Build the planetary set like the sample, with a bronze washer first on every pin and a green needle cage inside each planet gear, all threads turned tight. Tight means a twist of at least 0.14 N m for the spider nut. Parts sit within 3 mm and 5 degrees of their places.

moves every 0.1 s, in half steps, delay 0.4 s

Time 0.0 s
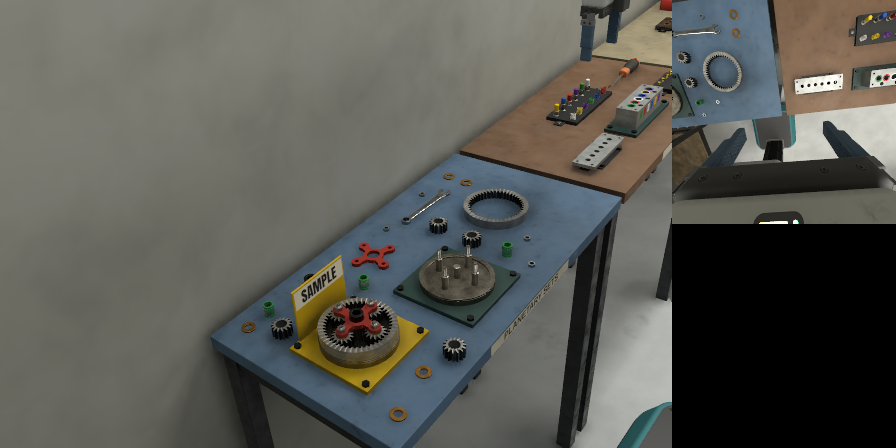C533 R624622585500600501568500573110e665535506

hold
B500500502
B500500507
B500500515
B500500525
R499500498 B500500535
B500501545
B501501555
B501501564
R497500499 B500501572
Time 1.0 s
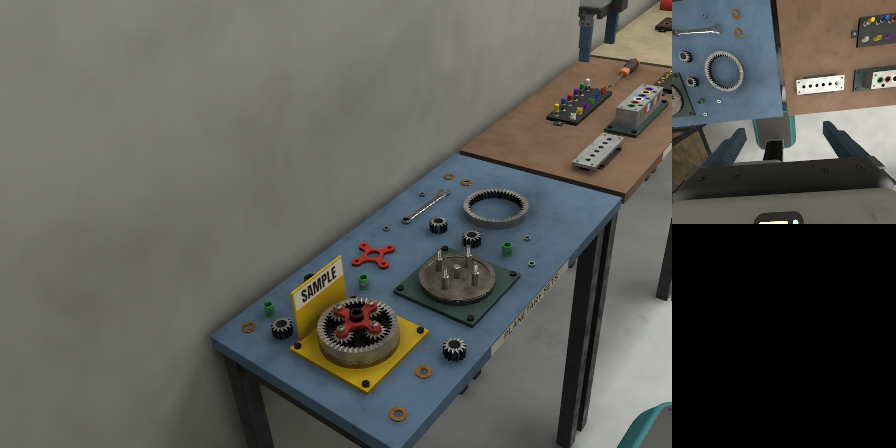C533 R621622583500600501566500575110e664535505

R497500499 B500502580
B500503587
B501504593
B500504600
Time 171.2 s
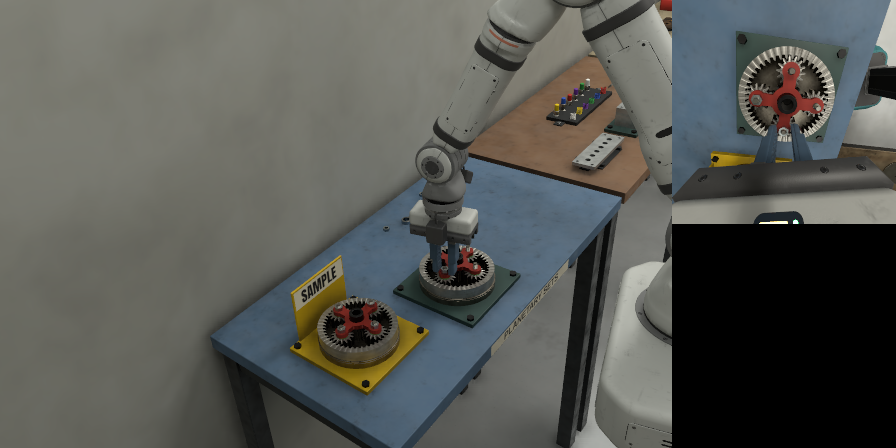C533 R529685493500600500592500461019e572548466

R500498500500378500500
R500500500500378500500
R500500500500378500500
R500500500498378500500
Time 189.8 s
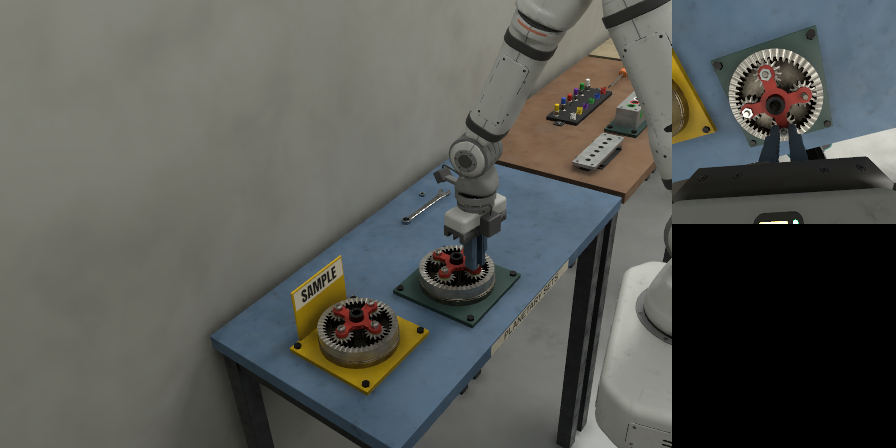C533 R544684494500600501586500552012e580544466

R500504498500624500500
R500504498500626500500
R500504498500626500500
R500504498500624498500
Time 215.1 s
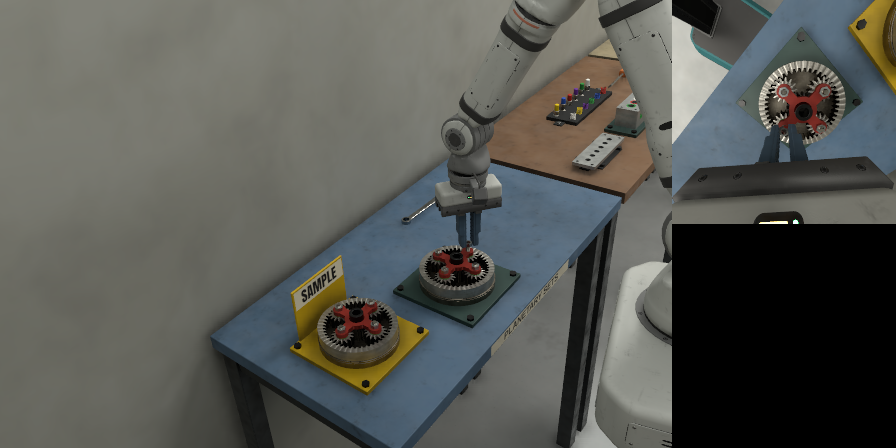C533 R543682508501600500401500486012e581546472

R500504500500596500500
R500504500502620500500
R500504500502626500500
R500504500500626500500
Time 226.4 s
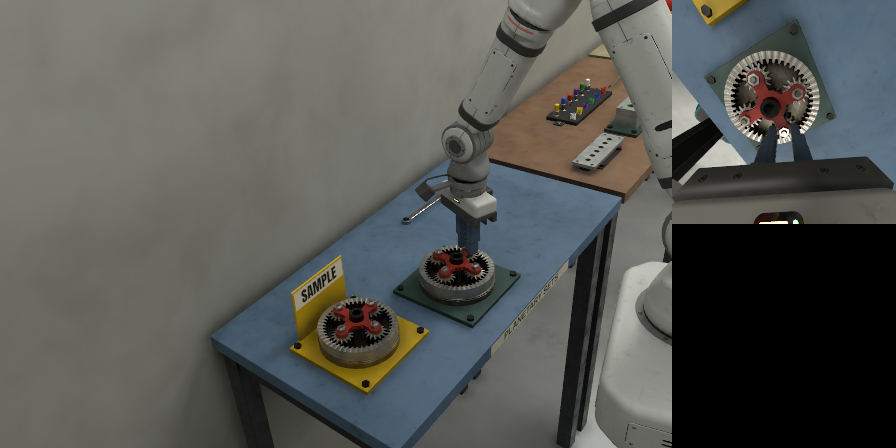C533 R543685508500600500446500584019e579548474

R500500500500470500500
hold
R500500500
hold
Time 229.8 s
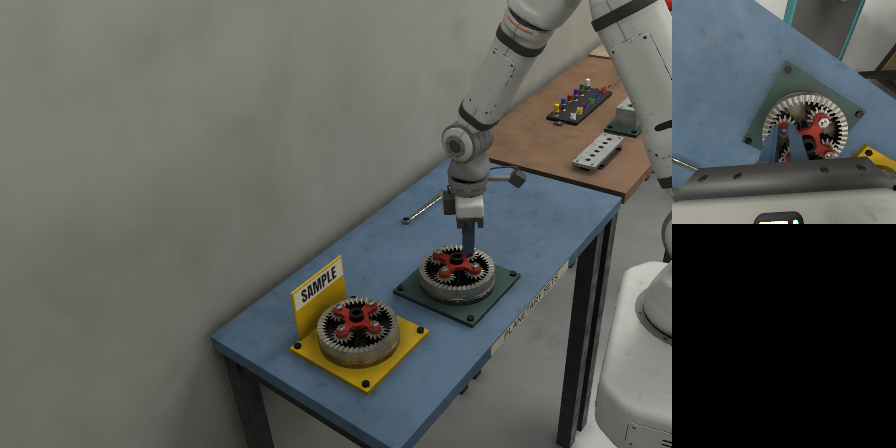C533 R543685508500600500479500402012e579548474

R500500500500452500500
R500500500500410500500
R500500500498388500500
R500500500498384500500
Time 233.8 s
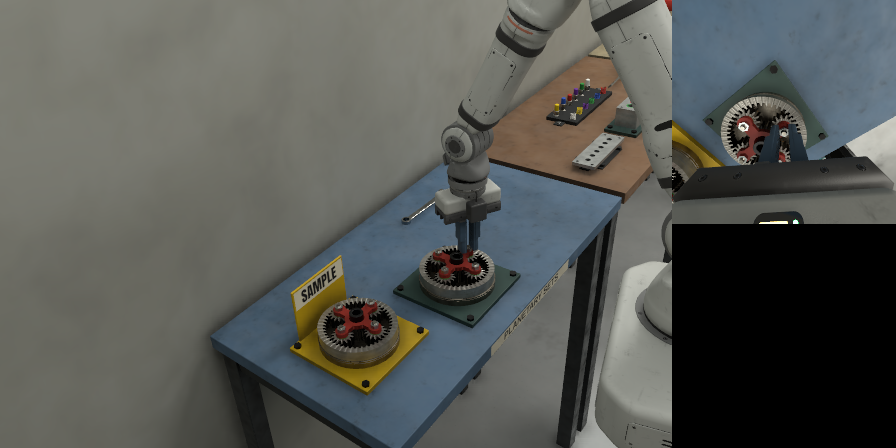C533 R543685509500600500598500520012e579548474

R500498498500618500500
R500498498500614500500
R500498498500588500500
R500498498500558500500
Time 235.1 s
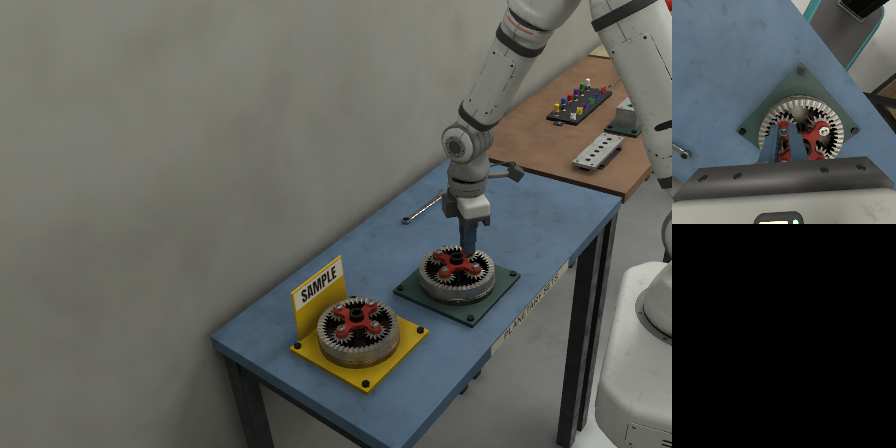C533 R543685508500600500515500401013e579548474

R500466500
R502436498500500500520
R507408493
R514392486
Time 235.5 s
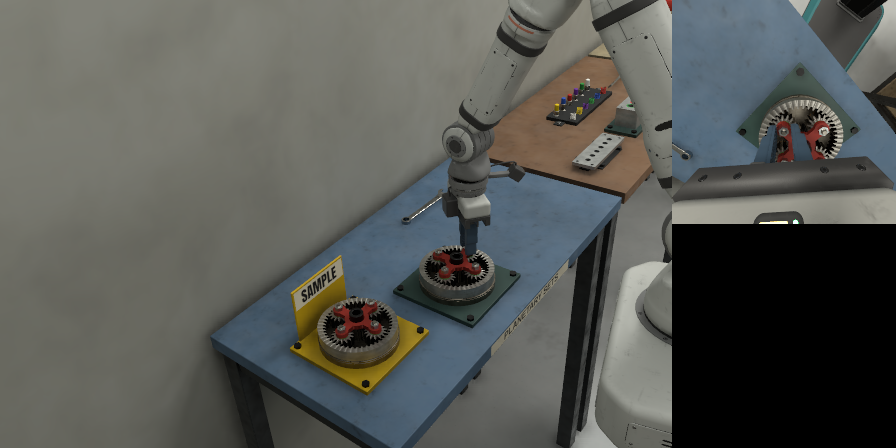C533 R543685508500600500514500401020e579547474

R523392478
R523410478
R519436483
R511464490
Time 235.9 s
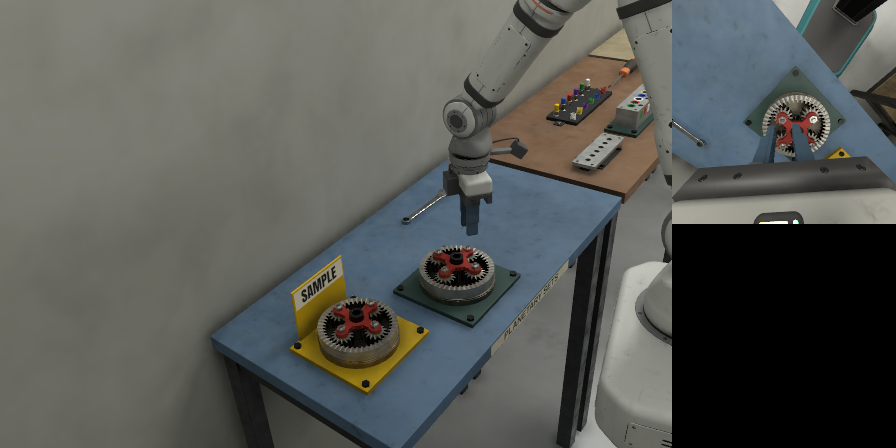C533 R544667507500600500514500401031e590540463

hold
hold
hold
R500500500
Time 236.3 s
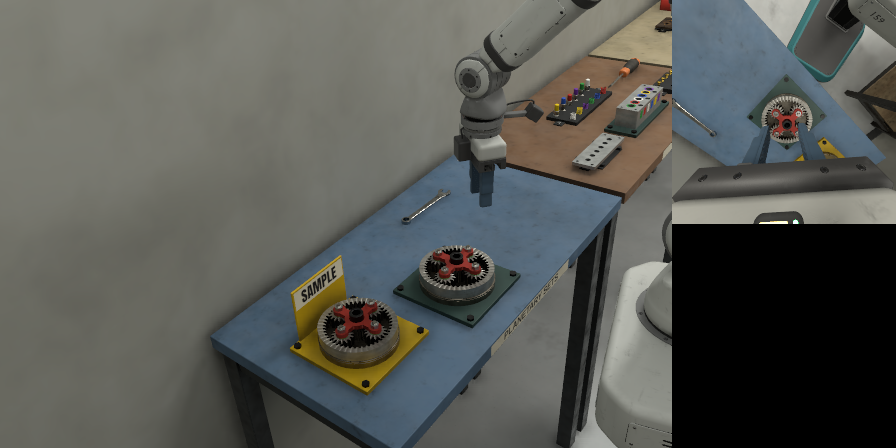C533 R548653503500600500514500401040e600535453

hold
hold
hold
hold
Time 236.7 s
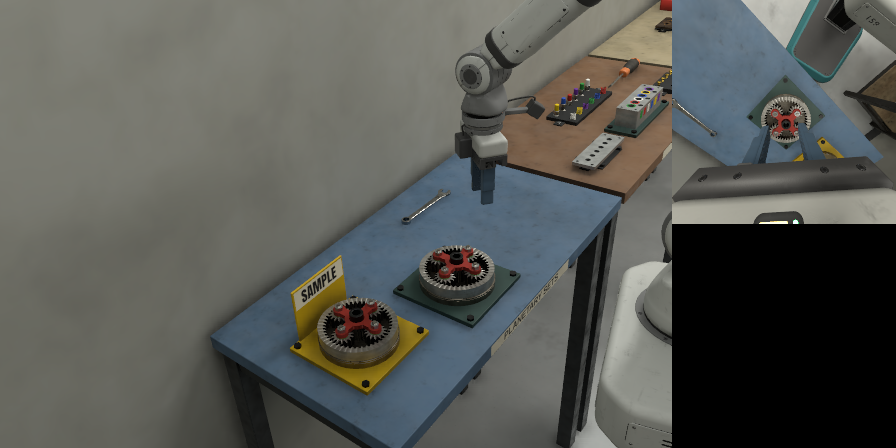C533 R548653503500600500514500401040e600535453

hold
hold
hold
hold
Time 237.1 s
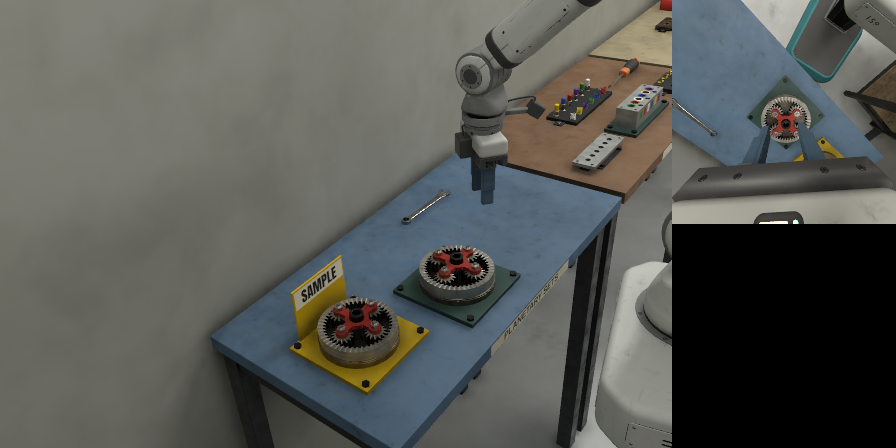C533 R548652503500600500514500401040e600535453

hold
hold
hold
hold
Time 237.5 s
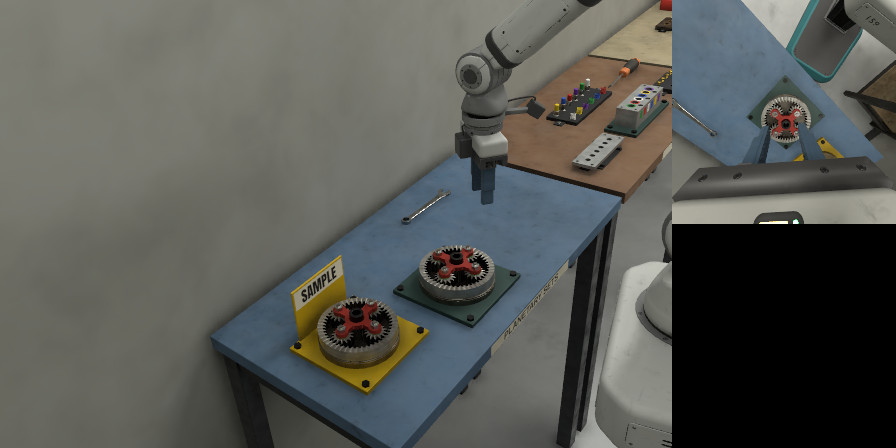C533 R548652503500600500514500401040e600535453

done
